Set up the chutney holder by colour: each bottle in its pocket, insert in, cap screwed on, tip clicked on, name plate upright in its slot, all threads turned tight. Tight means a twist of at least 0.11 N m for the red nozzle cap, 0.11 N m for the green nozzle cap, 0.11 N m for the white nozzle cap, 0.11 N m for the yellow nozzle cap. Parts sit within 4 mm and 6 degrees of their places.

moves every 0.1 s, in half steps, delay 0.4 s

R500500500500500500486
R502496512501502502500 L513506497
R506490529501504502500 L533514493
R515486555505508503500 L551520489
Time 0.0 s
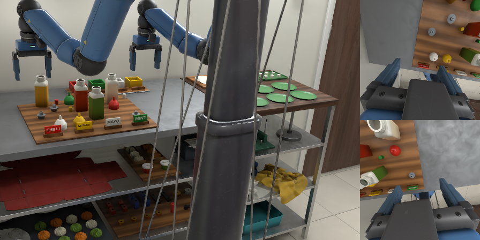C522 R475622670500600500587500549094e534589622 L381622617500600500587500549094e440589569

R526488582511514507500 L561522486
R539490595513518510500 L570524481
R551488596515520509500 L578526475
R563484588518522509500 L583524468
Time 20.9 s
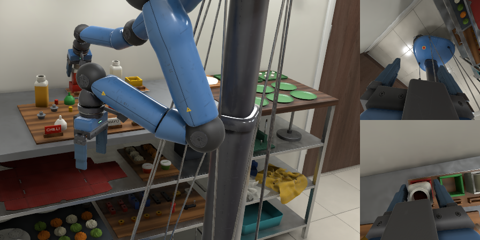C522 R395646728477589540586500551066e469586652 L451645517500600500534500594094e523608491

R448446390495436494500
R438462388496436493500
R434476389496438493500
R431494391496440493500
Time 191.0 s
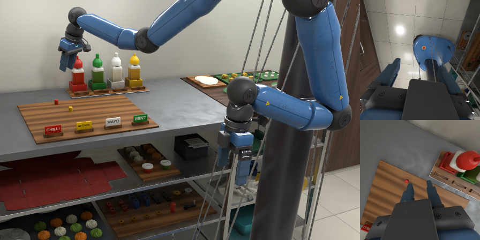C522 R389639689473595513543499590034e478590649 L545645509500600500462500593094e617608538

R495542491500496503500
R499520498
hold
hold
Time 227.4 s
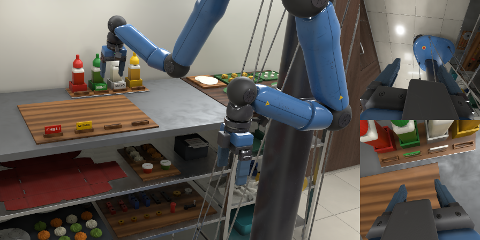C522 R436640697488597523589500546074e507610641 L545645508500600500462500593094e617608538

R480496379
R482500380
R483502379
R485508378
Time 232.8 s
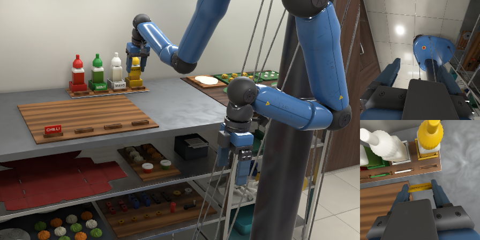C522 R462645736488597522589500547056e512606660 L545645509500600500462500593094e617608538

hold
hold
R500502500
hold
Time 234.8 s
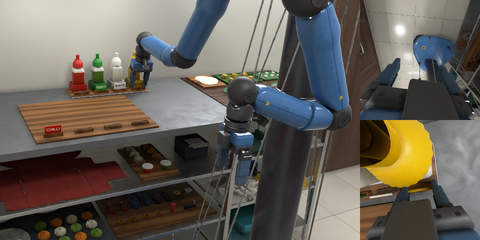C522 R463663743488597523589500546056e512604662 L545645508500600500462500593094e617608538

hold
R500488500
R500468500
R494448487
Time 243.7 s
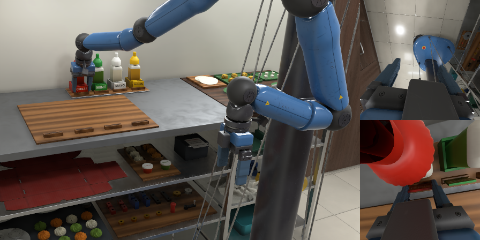C522 R403663712488596523589500545056e475581659 L545645509500600500462500593094e617608538

hold
hold
R500500500
R500496500
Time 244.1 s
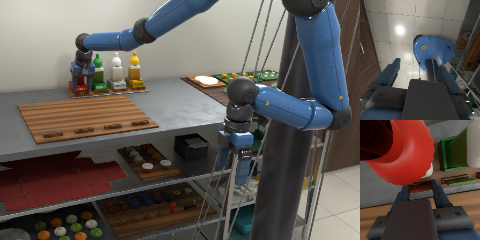C522 R403663712488596524589500545061e475582659 L545645509500600500462500593094e617608538

R500478500
R502458499
R507436489
R513422479
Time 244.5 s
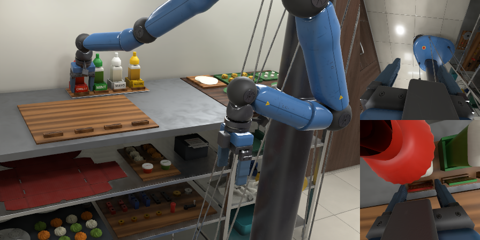C522 R403663712488596523589500545071e475582659 L545645509500600500462500593094e617608538

R525420461
R533426442
R535452429
R536482424
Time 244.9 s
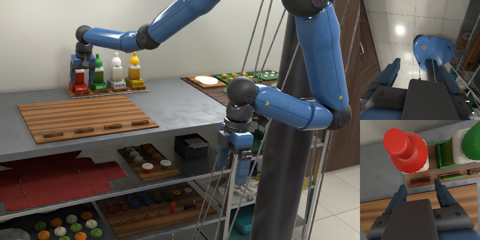C522 R405650710488596523589500545071e481589656 L545645509500600500462500593094e617608538

R529510437499500498500
R517526460
R508522481
R502510493
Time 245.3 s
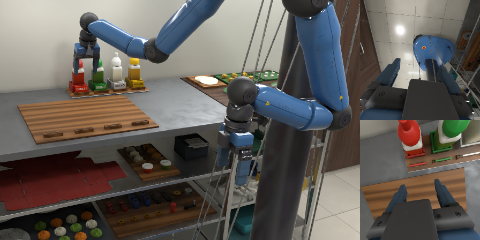C522 R412639696488596524589500546071e489600646 L545645508500600500462500593094e617608538

hold
hold
hold
hold
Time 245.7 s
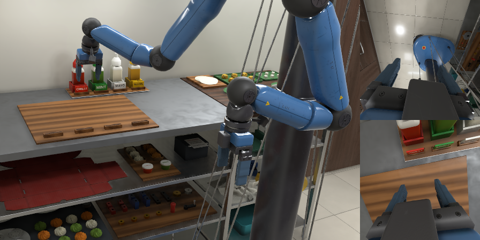C522 R415643690488597523589500546071e492603643 L545645509500600500462500593094e617608538

hold
hold
hold
hold
hold
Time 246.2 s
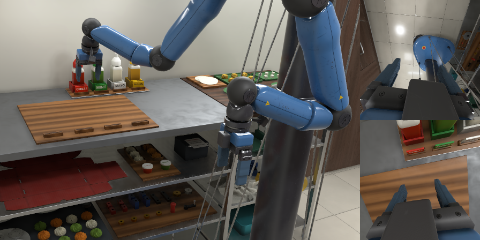C522 R415643690488597523589500546071e492603643 L545645508500600500462500593094e617608538

hold
hold
hold
hold
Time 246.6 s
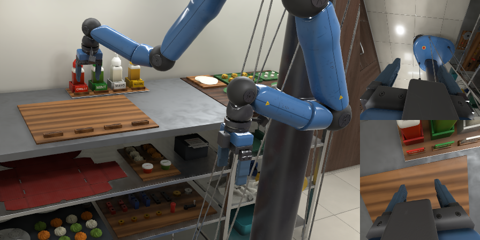C522 R415643690488597523589500546071e492603643 L545645509500600500462500593094e617608538

hold
hold
hold
hold
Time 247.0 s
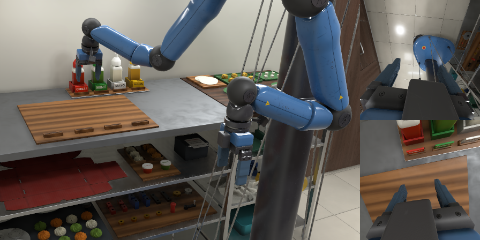C522 R415643690488597523589500546071e492603643 L545645509500600500462500593094e617608538

done
